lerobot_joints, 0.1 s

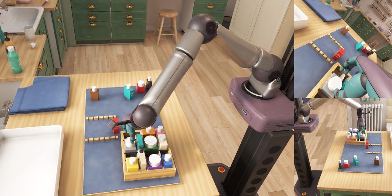R joints 1 61 31 76 112 -75 -46, 616 60 121, -1 -1 -100, 17 -98 1, 47, tips 15 16 125, 24 78 125, 6 77 126, -10 39 65, -22 39 60. Torso joints 810. Base. Camera 707 745 872, -17 -76 -63, -98 17 6
{"j1.pos": 0.8, "j2.pos": 61.3, "j3.pos": 31.2, "j4.pos": 76.2, "j5.pos": 111.9, "j6.pos": -75.5, "j7.pos": -46.2, "grip.pos": 49, "thumb_x.pos": 15.0, "thumb_y.pos": 15.8, "thumb_z.pos": 124.5, "index_x.pos": 24.1, "index_y.pos": 77.6, "index_z.pos": 125.5, "middle_x.pos": 6.4, "middle_y.pos": 77.3, "middle_z.pos": 125.5, "ring_x.pos": -9.5, "ring_y.pos": 39.5, "ring_z.pos": 65.2, "little_x.pos": -21.6, "little_y.pos": 38.9, "little_z.pos": 59.5, "t1.pos": 810.3, "forward.pos": 0.0, "left.pos": 0.0, "turn_left.pos": 0.0}

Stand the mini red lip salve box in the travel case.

{"j1.pos": 4.1, "j2.pos": 60.4, "j3.pos": 30.9, "j4.pos": 74.8, "j5.pos": 112.2, "j6.pos": -75.3, "j7.pos": -49.3, "grip.pos": 44, "thumb_x.pos": 15.0, "thumb_y.pos": 19.2, "thumb_z.pos": 124.5, "index_x.pos": 23.6, "index_y.pos": 75.1, "index_z.pos": 125.5, "middle_x.pos": 6.4, "middle_y.pos": 75.4, "middle_z.pos": 125.5, "ring_x.pos": -9.5, "ring_y.pos": 40.4, "ring_z.pos": 65.9, "little_x.pos": -21.3, "little_y.pos": 39.0, "little_z.pos": 59.1, "t1.pos": 810.2, "forward.pos": -0.1, "left.pos": -0.2, "turn_left.pos": 0.0}
